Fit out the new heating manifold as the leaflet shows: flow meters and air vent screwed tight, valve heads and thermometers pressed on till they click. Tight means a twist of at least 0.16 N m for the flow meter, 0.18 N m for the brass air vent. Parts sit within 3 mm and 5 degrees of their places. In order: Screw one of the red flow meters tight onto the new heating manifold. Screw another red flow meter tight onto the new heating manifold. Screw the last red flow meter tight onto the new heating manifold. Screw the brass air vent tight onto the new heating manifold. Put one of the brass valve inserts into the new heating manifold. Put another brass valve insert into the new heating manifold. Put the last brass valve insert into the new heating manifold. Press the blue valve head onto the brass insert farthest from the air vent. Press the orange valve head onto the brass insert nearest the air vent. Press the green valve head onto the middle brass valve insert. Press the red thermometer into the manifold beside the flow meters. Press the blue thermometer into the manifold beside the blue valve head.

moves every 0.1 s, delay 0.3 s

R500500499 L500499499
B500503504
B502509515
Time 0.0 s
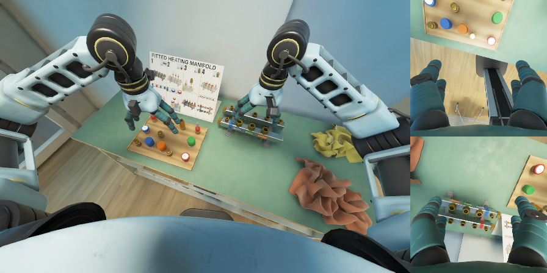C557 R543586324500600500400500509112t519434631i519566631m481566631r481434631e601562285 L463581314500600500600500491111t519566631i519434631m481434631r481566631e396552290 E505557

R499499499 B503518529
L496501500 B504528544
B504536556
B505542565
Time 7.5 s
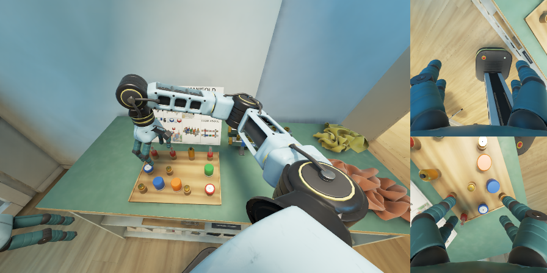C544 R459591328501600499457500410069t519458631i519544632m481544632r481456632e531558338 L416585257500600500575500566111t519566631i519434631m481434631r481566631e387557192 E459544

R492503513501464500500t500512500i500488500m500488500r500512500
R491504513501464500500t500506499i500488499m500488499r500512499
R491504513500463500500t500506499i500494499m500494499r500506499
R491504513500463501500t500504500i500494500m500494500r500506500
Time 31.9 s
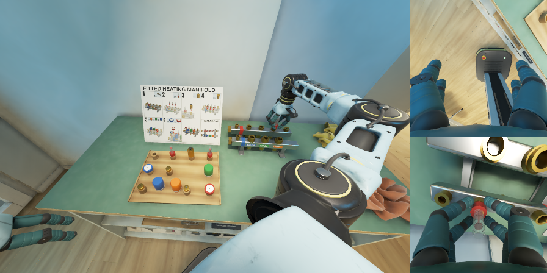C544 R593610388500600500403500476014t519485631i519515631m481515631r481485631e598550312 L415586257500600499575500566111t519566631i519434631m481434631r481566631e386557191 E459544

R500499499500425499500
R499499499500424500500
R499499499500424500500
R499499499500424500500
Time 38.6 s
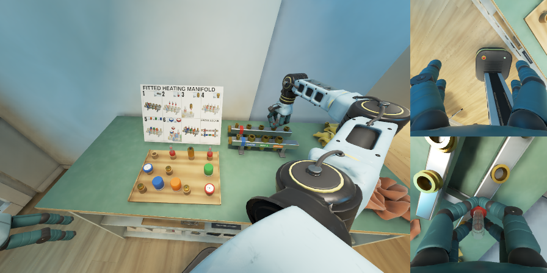C544 R593610388500600500458500591000t519494630i519506630m481507630r481494629e598549312 L415585257500600499575500566111t519566631i519434631m481434631r481566631e386557192 E459544

Ri500501500r500499500
R500499499501496500500r500501500
R500499499501493500500
R500499499500490500500
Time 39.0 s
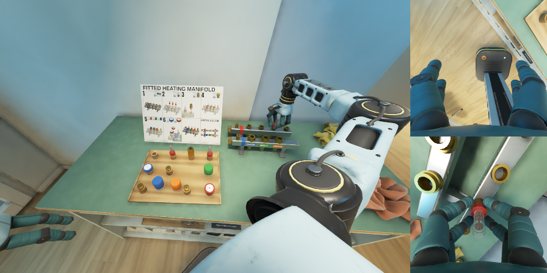C544 R593610388500600500458500591014t519485631i519515631m481514631r481484631e598549312 L415585257500600500575500566111t519566631i519434631m481434631r481566631e386557192 E459544

R500499499500489500500
R500499499500488500500
R500499499500484500500
R500499498500469500500
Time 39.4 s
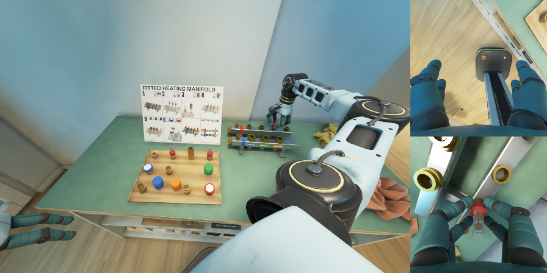C544 R593610388500600500454500589015t519485631i519515631m481514631r481485631e598548312 L415585257500600499575500566111t519566631i519434631m481434631r481566631e386557192 E459544

R500499498500451500500
R500499499500437500500
R500499499500430500500e500502500
R500499499500427500500
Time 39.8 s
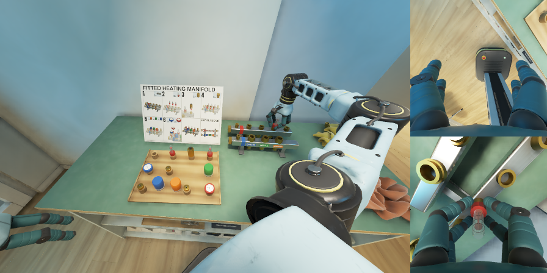C544 R593610388500600500438500578015t519485631i519515631m481514631r481485631e598548312 L415585257500600499575500566111t519566631i519434631m481434631r481566631e386557192 E459544

R500499499500426500500
R500499499500426500500
R500498499500426500500
R500499498500426500500
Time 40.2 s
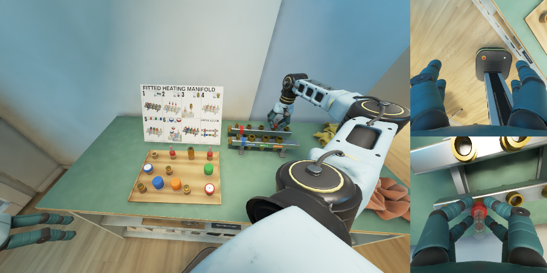C544 R593610388500600500402500518015t519485631i519515631m481514631r481485631e598549312 L415585257500600499575500566111t519566631i519434631m481434631r481566631e386557192 E459544

R500499498500426500500e501503499
R500499498500426500500
R499499499500426500500
R499499499500426500500
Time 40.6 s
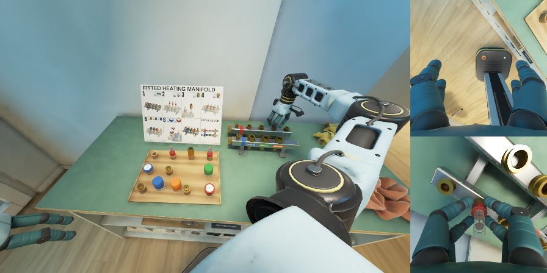C544 R593610388500600500419500441015t519485631i519515631m481514631r481485631e598549312 L415585257500600499575500566111t519566631i519434631m481434631r481566631e386557192 E459544

R499499499500428500500t500494500i500506500m500507500r500494500
R500499499500438500500t500492500i500508500m500509500r500492500
R500499499501450500500
R500499499501468500500
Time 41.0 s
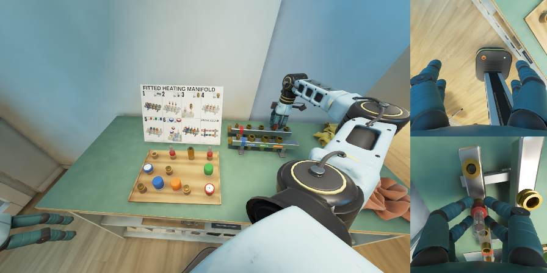C544 R593610388500600499486500401015t519485631i519515631m481514631r481485631e598549312 L415585257500600499575500566111t519566631i519434631m481434631r481566631e386557192 E459544

hold
hold
R500499498
R497499497
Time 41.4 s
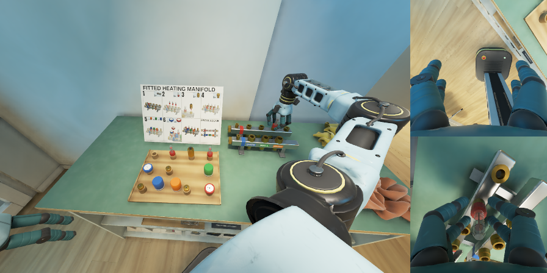C544 R593610388500600500545500411029t519477631i519522631m481523631r481478631e598549312 L415585257500600499575500566111t519566631i519434631m481434631r481566631e386557192 E459544

R494499495
R491499493
R490499492t500506500i500494500m500494500r500506500
R491499493t500503499i500496499m500496499r500504499
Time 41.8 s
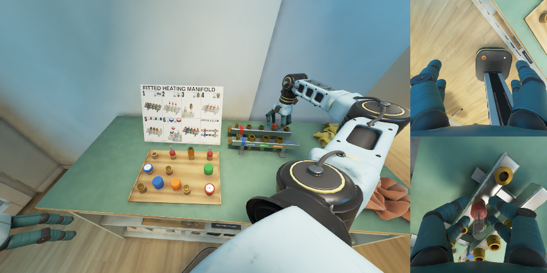C544 R593610388500600500550500413030t519477631i519523631m481523631r481477631e598549312 L415585257500600499575500566111t519566631i519434631m481434631r481566631e386557192 E459544

R493499495t500512496i500483494m500482494r500518494
Rt500501500i500496500m500495500r500505500
Rt500499501i500501501
Ri500502501m500501503r500499503
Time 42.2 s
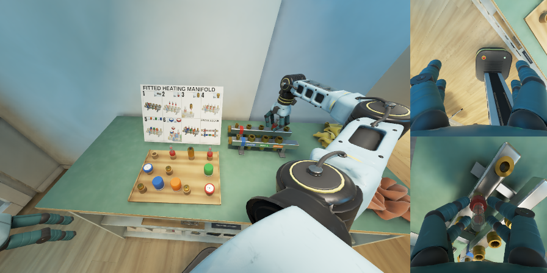C544 R590610387501600501549500413024t519480631i519520631m481520631r481480631e599548310 L415585257500600499575500566111t519566631i519434631m481434631r481566631e386557192 E459544

Rt500509497i500487495m500490496r500510496
Rt500520491i500471486m500475486r500525486
R500499499t500527486i500461476m500466476r500534476
Rt500525487i500463477m500474481r500526481
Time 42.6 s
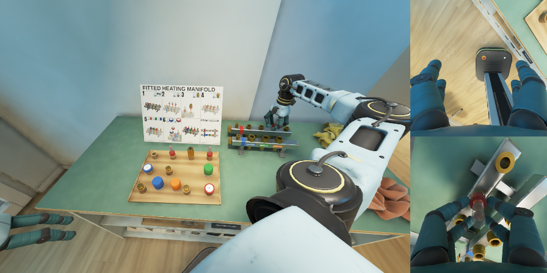C544 R589610386500600500549500413025t519479631i519520631m481514631r481486631e599548310 L415585257500600499575500566111t519566631i519434631m481434631r481566631e386557192 E459544

R500498499500504500500t500525488i500461477m500474482r500526482
R499498500500509500500
R499498501500515500500
R498498502500521500500
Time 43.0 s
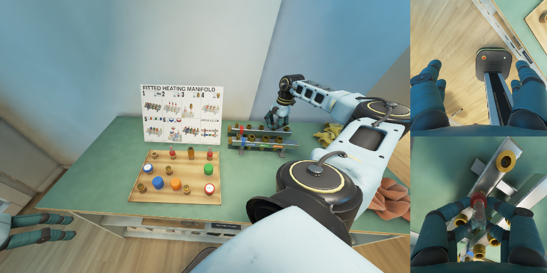C544 R589610386500600500549500413020t519482630i519518630m481505626r481495627e599548310 L415585257500600499575500566111t519566631i519434631m481434631r481566631e386557191 E459544

R498498502500524500500
R499498502501526500500
R499498503501526500500
R499498503501527500500e498504504
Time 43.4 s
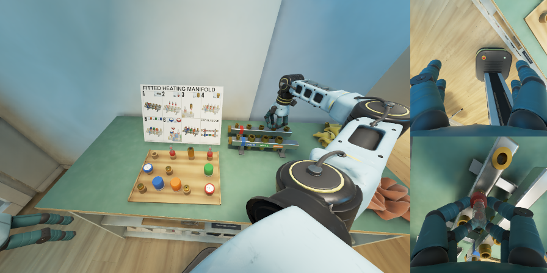C544 R589610387500600500537500407020t519482630i519518630m481505627r481495627e599548311 L415585257500600499575500566111t519566631i519434631m481434631r481566631e386557191 E459544

R500498503500527500500
R500498503500527500500
R500498503500526499500
R500498503501526499500
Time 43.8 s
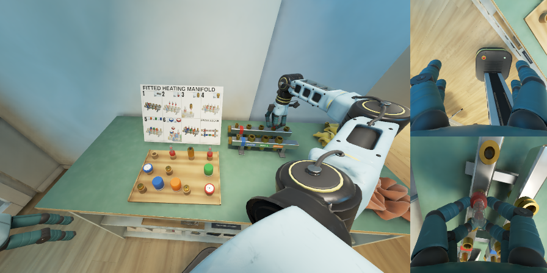C544 R588610388500600500510500400020t519482630i519518630m481505627r481495627e598548312 L415585257500600499575500566111t519566631i519434631m481434631r481566631e386557191 E459544

R501498503501526499500
R501498503501527500500
R502498503501527500500
R502498503500527500500
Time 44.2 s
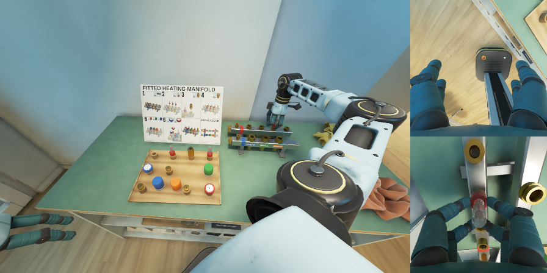C544 R588610389500600499481500402020t519482630i519518630m481505627r481495627e597549313 L415585257500600499575500566111t519566631i519434631m481434631r481566631e386557191 E459544

R502498502500526500500
R502498502500526500500
R502498502501526499500
R503498502501526499500
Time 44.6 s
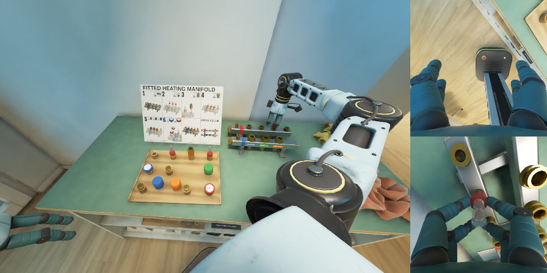C544 R589610390500600500453500412020t519482630i519518630m481505627r481495627e596550314 L415585257500600499575500566111t519566631i519434631m481434631r481566631e386557191 E459544

R503498502501527499500
R503498502500527500500
R504498502500527500500
R504498501500526500500
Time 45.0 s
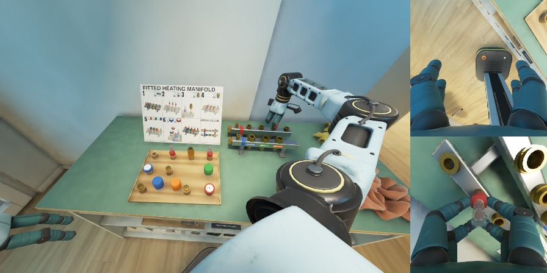C544 R590610391500600500430500429020t519482630i519518630m481505627r481495627e596550315 L415585257500600499575500566111t519566631i519434631m481434631r481566631e386557191 E459544

R504498501500526499500
R504498501500526499500
R504498501500527499500
R504498500501526500500
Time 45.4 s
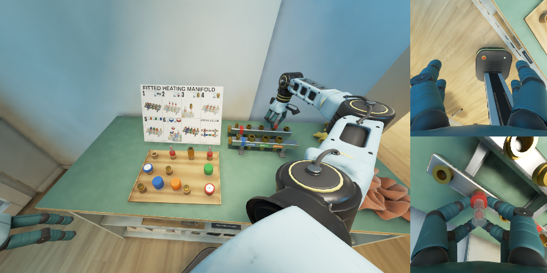C544 R591610392500600500412500452020t519483630i519518630m481505627r481495627e595550316 L415585257500600500575500566111t519566631i519434631m481434631r481566631e386557192 E459544

R503498500501522500500
R503498500501516500500
R499499499500496500500
hold
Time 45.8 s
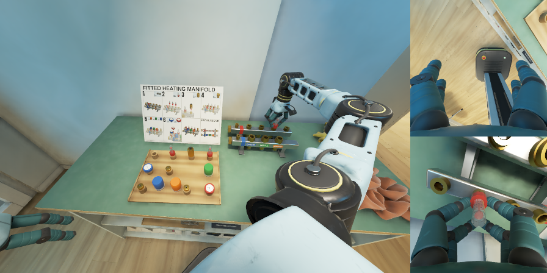C544 R592610393500600499403500476020t519483630i519518630m481505627r481495627e594550317 L415585257500600500575500566111t519566631i519434631m481434631r481566631e386557192 E459544

Ri500461475
hold
hold
Rt500516494i500472487m500482490r500518490
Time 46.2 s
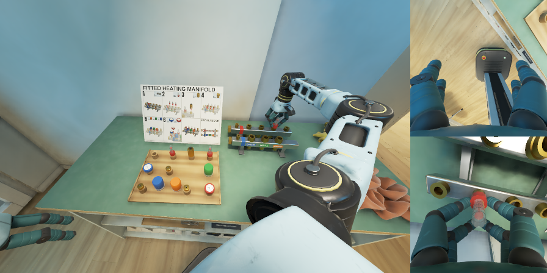C544 R592610393500600500401500484020t519482630i519518630m481505627r481495627e595550316 L415585257500600500575500566111t519566631i519434631m481434631r481566631e386557192 E459544

Rt500504499i500493498m500496498r500504498
Rt500499500i500502500m500501500r500499500
Rt500497500i500504500m500503500r500497500
Rt500496500i500504500m500504500r500496500
hold
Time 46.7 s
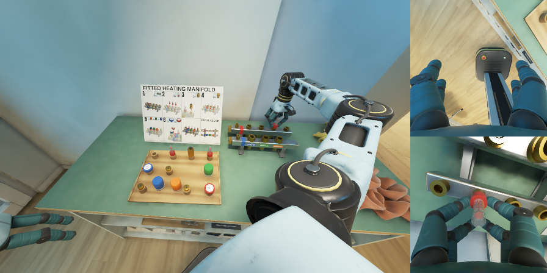C544 R592610393500600500402500482022t519481630i519519631m481506627r481494627e595550316 L415585257500600500575500566111t519566631i519434631m481434631r481566631e386557192 E459544

Ri500501500m500504500r500496500
Rt499500500m500510502r500490502
Rm500511503r500489503
Rt500500501i500501500m500510503r500489503
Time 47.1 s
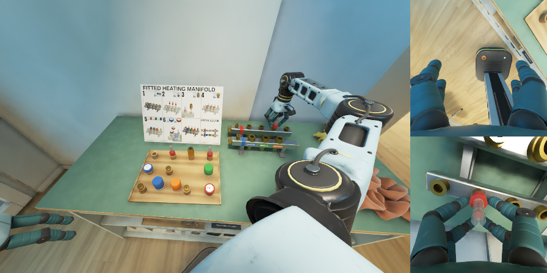C544 R592610393500600500402500481029t519477630i519523631m481510627r481491627e595550316 L415585257500600499575500566111t519566631i519434631m481434631r481566631e386557192 E459544

Rm500507502
Rt500499500r500495501
Rt500499500m500503501
hold
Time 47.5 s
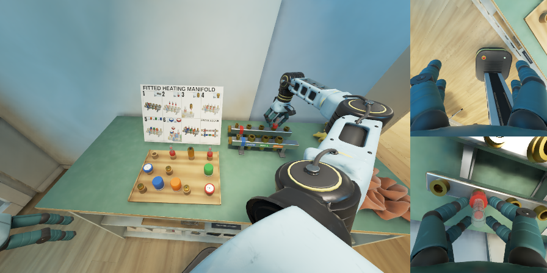C544 R592610393500600500402500481029t518477630i519523631m481519630r481481630e595550316 L415585257500600499575500566111t519566631i519434631m481434631r481566631e386557192 E459544

hold
R500491498
R500482498
R500469499
R498459498t500504500i500496500m500496500r500504500
R488456495500498500500t500506498i500491498m500490497r500509498
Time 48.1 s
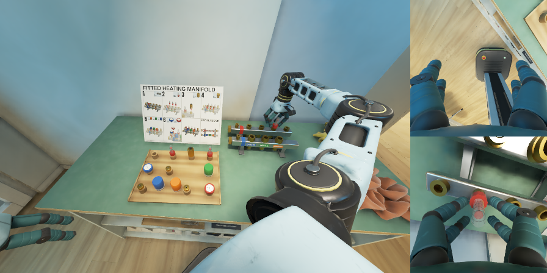C544 R592610393500600500402500481031t519476631i519524631m481523631r481477631e595550316 L415585257500600499575500566111t519566631i519434631m481434631r481566631e386557192 E459544

R474458491500495500500t500504500i500496500m500496500r500503500
R454467485500487500500t500508498i500488497m500488496r500511497
R437476481500478500500t500512497i500483494m500483494r500517494
R426486477500466500500t500513496i500482493m500481493r500519493
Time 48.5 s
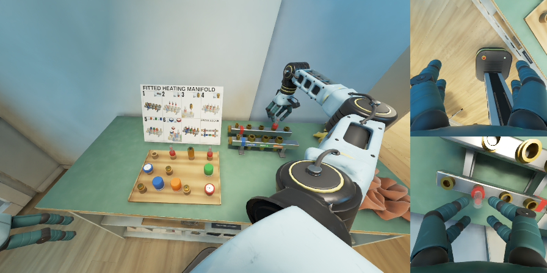C544 R591599392500600500402500481026t519479631i519521631m481521631r481479630e595549316 L415585257500600499575500566111t519566631i519434631m481434631r481566631e386557192 E459544

R421492474499456500500t500495502i500507503m500508503r500493503
R419496474499449501500
R418499473499444501500t500490503i500514505
R418501473499442501500
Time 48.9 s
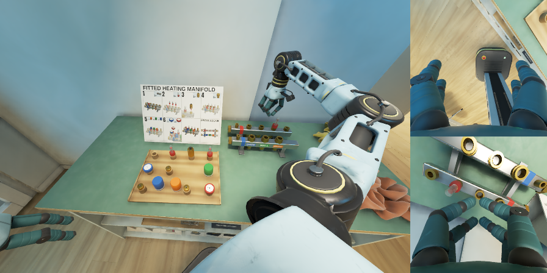C544 R575590388501600501407501462000t519491628i519506626m481506626r481493626e596548315 L415585257500600499575500566111t519566631i519434631m481434631r481566631e386557192 E459544

R418502473499441501500
R418504473499441501500r500499500
R418505474499441501500
R418506474500441501500e461513529
